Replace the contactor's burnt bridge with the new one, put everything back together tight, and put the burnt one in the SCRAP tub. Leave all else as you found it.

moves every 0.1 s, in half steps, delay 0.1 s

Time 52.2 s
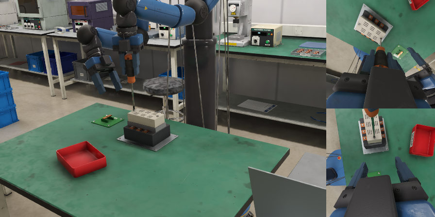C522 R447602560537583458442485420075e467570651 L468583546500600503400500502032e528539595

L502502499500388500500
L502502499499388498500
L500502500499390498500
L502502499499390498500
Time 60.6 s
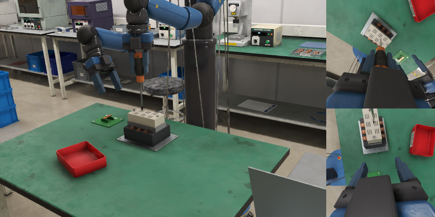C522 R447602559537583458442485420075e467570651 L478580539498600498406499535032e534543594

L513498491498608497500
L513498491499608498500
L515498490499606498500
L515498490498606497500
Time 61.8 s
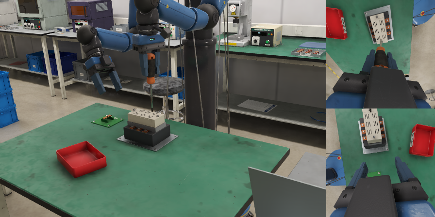C522 R447602559537583458442485420075e467570651 L486580532499600498590502543032e538544591

L513498491499602498500
L513500491499594498500
L510504493499576498500
L507506496499554498500
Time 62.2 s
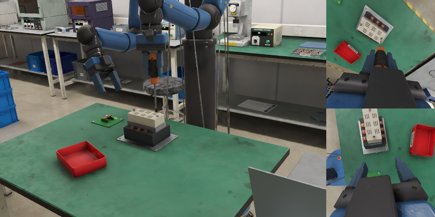C522 R447602559537583458442485420075e467570651 L489581530499600498594500466032e539544590

L503504498499530498500
hold
hold
L501508502
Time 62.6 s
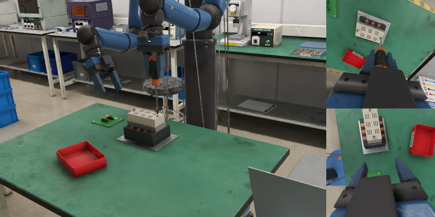C522 R447602559537583458442485420075e467570651 L490581530500600498589499454032e540544590

L501518502503492501500
L501514502503454501500
L500504500500412500500
L501504502500392500500
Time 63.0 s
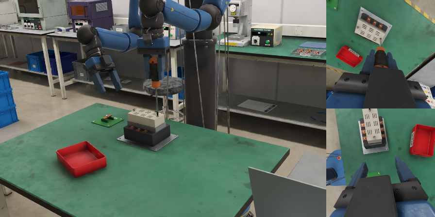C522 R447602560537583458442485420075e467570651 L490583530500600498599500486032e540544591

L500504500500390500500
L500504500502390499500
L500504500502388499500
L501504502500388500500
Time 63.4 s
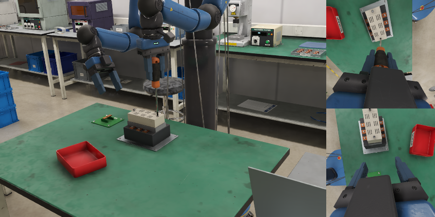C522 R447602560537583458442485420075e467570651 L490583530501600499577500564032e539543590

L501504502499388498500
L501502502502388499500
L501502502502390499500
L501502502500390500500
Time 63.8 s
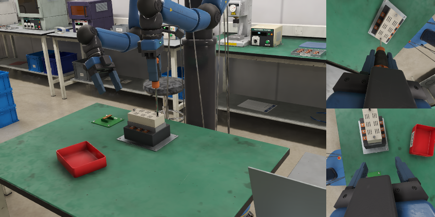C522 R447602560537583458442485420075e467570651 L490583530502600500514499599032e539543590

L501502502502390499500
L500502500502390499500
L500502500502388499500
L501502502502388499500
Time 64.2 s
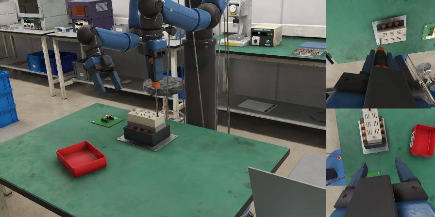C522 R447602560537583458442485420075e467570651 L490583530501600502428499570032e539543589

L501502502502390499500
L501502502502390499500
L501502502502390499500
L501502502502390499500
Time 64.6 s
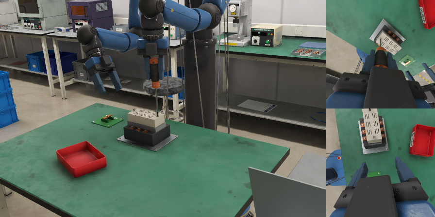C522 R447602559537583458442485420075e467570651 L490583530499600502400499494032e540543589

L501502502502390499500
L500502500502390499500
L500502500502390499500
L501502502500390500500
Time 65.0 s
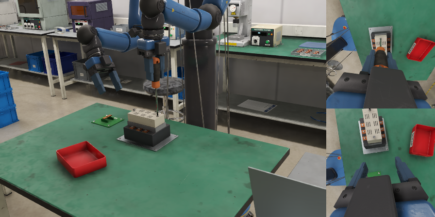C522 R447602559537583458442485420075e467570651 L490583530498600501438500422032e540544590

L501502502500390500500
L500502500502390499500
L500502500502390499500
L501502502500390500500
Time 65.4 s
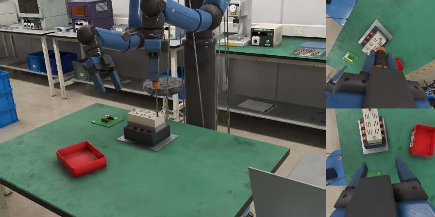C522 R447602559537583458442485420075e467570651 L490583530498600499516500401032e540544590

L503502501500400500500
L500494500500452500500
L500488500502512499500
L500488500502564499500
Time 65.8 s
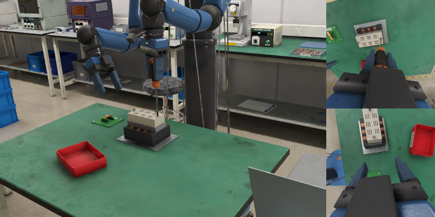C522 R447602559537583458442485420075e467570651 L490582530498600499550500413032e540544590

L500494500500596500500
L501498502498608501500
L501498502500610500500
L501500502500610500500
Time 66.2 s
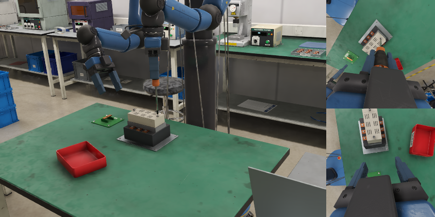C522 R447602559537583458442485420075e467570651 L490582530498600500475500403032e540544590

L500498500501610502500
L500500500500610500500
L500498500500610500500
L501498502500610500500
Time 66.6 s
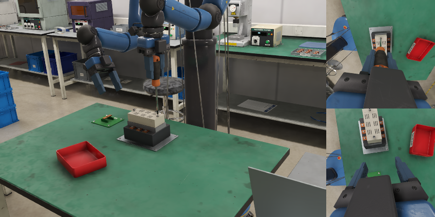C522 R447602559537583458442485420075e467570651 L490582530499600502417500444032e540543589

L501498502500610500500
L501498502500610500500
L500498500500610500500
L500500500500610500500
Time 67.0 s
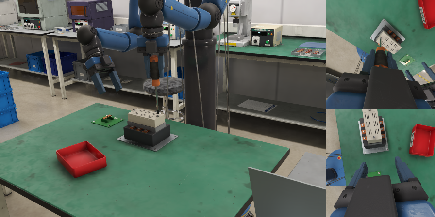C522 R447602559537583458442485420075e467570651 L490582530501600502406500534032e539543589

L500500500500610500500
L501498502500610500500
L501498502500604500500
L500500500500564500500
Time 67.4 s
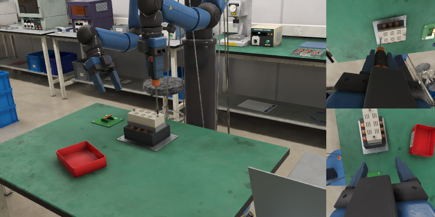C522 R447602559537583458442485420075e467570651 L490582530502600501452500588032e539542589

L500498500500522500500
hold
hold
L500500500501546502500
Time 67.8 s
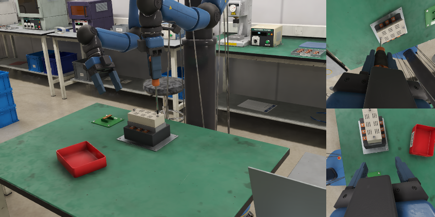C522 R447602559537583458442485420075e467570651 L490582530502600501470500595032e539542589

L500498500501592502500
L500498500500608500500
L500498500498610501500
L500498500498610501500
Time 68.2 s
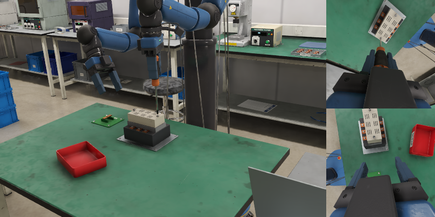C522 R447602559537583458442485420075e467570651 L490582530502600500544499590032e539543590

L500500500500602500500
L500506500500564500500
L500512500500516500500
L501510502500458500500
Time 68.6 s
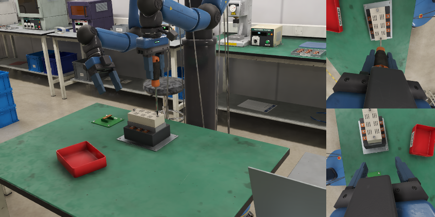C522 R447602559537583458442485420075e467570651 L490583530501600499580499560032e539544590

L501502502500412500500
L501500502500392500500
L501500502500390500500
L500500500502390499500
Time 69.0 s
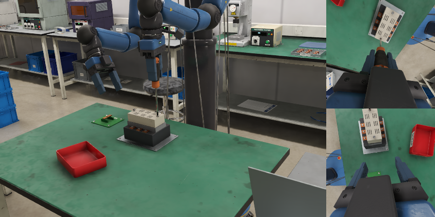C522 R447602559537583458442485420075e467570651 L490583530502600500519500598032e539543590

L500502500502390499500
L499500503500390500500
L499500503500390500500
L500500500500390500500
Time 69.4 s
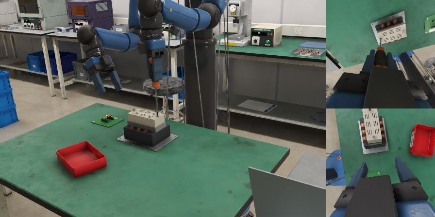C522 R447602559537583458442485420075e467570651 L490583530501600501440500580032e539543589

L500500500502390499500
L500500500500390500500
L500500500500390500500
L500500500500388500500
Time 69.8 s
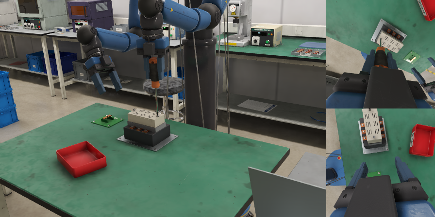C522 R447602559537583458442485420075e467570651 L490583530500600502400499509032e539543589

L500500500500388500500
L500500500500390500500
L500500500500390500500
L500500500500390500500
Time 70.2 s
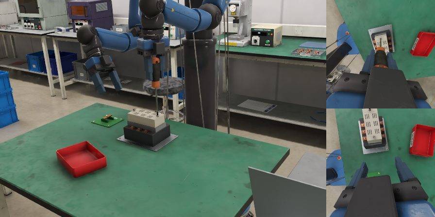C522 R447602559537583458442485420075e467570651 L490583530498600501420500440032e540544589

L500500500500390500500
L500500500500390500500
L500500500500390500500
L500500500500390500500
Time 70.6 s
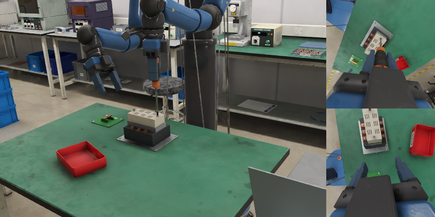C522 R447602559537583458442485420075e467570651 L490583530498600500491500400032e540544590

L500500500500400500500
L500494500500452500500
L500486500500512500500
L500488500500564500500
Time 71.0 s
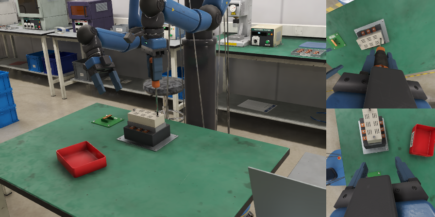C522 R447602559537583458442485420075e467570651 L490582530498600499537500407032e540544590

L501494502500596500500
L501498502500608500500
L500498500500610500500
L501498502500610500500
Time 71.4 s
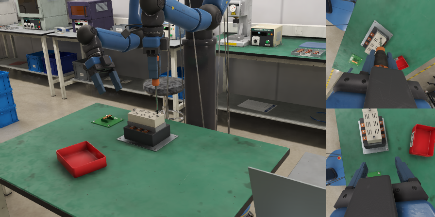C522 R447602559537583458442485420075e467570651 L490581530498600500462500408032e540544590

L501498502500610500500
L500500500500610500500
L500500500500610500500
L501498502501610502500
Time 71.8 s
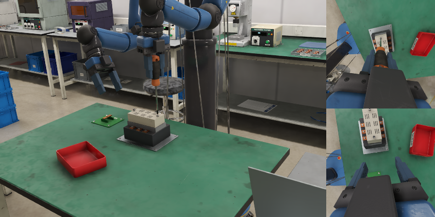C522 R447602559537583458442485420075e467570651 L490582530499600502410500457032e540543589

L501498502501610502500
L500498500498610501500
L500498500498610501500
L501498502500610500500
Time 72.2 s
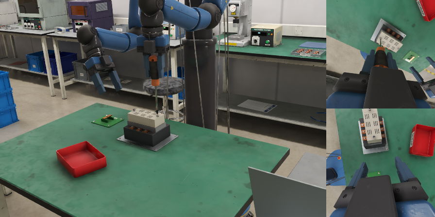C522 R447602559537583458442485420075e467570651 L490581530500600502412499547032e539543589

L501498502500610500500
L500500500500610500500
L500500500500604500500
L500498500500564500500
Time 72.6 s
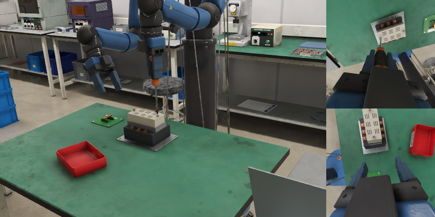C522 R447602559537583458442485420075e467570651 L490581530502600502474499597032e539542589

L501498502498522501500
hold
hold
L499500498500546500500
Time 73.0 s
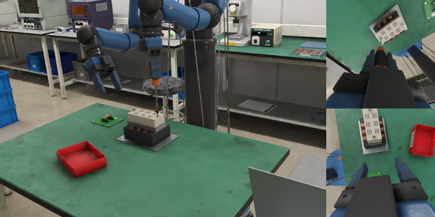C522 R447602559537583458442485420075e467570651 L490581530501600501484499599032e539543589

L499500498499592498500
L500500500499608498500
L500500500500610500500
L500498500500610500500
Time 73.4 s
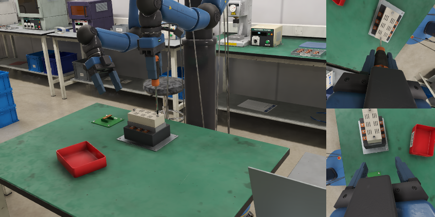C522 R447602559537583458442485420075e467570651 L490582530502600500547499588032e539543590

L500498500500602500500
L500506500500564500500
L500512500500516500500
L501510502500458500500
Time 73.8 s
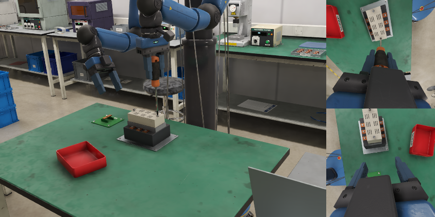C522 R447602559537583458442485420075e467570651 L490583530502600499588499548032e539543590

L501504502500412500500
L501502502500392500500
L501502502500388500500
L500502500500390500500
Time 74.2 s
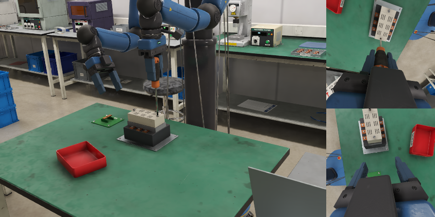C522 R447602560537583458442485420075e467570651 L490583530502600499542500591032e539543590

L500502500500390500500
L500502500500388500500
L500502500500388500500
L500502500500390500500
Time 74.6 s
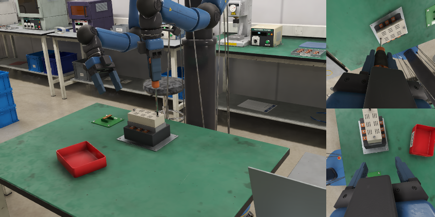C522 R447602560537583458442485420075e467570651 L490583530502600501452500588032e539543589

L500502500500390500500
L500502500500388500500
L500502500500388500500
L500502500500390500500
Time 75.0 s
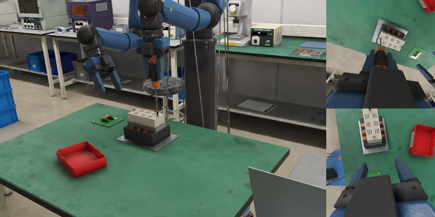C522 R447602560537583458442485420075e467570651 L490583530500600502403500523032e539543589

L500502500499390498500
L500502500499388498500
L502502499500388500500
L502502499498390501500
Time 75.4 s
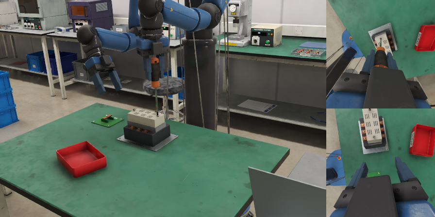C522 R447602560537583458442485420075e467570651 L489583530499600502412500452032e539543589

L502502499499390498500
L502502499499388498500
L503502501499388498500
L503502501499390498500
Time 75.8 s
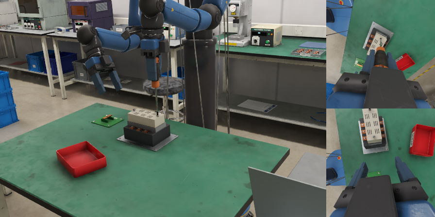C522 R447602560537583458442485420075e467570651 L489583530498600500487500401032e540544590

L502502499499400498500
L503494501500452500500
L503488501500512500500
L500490500502564499500
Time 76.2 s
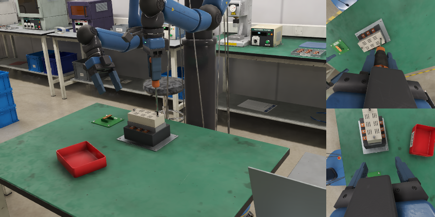C522 R447602559537583458442485420075e467570651 L490582530498600499523500403032e540544590

L500494500500596500500
L501498502500608500500
L501498502500610500500
L500498500500610500500
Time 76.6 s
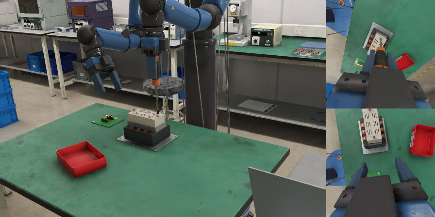C522 R447602559537583458442485420075e467570651 L490581530499600501449500414032e540544590

L500498500500610500500
L500498500500610500500
L500498500500610500500
L501500502500610500500
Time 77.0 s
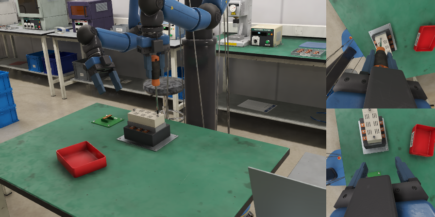C522 R447602559537583458442485420075e467570651 L490581530500600501402500481032e539543589

L501500502500610500500
L500498500502610499500
L500498500502610499500
L501498502501610502500
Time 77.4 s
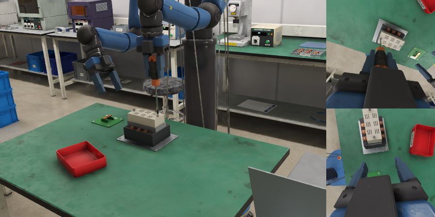C522 R447602559537583458442485420075e467570651 L490581530501600502414500551032e539542589

L501500502501610502500
L500500500500610500500
L500498500500602500500
L500498500500564500500
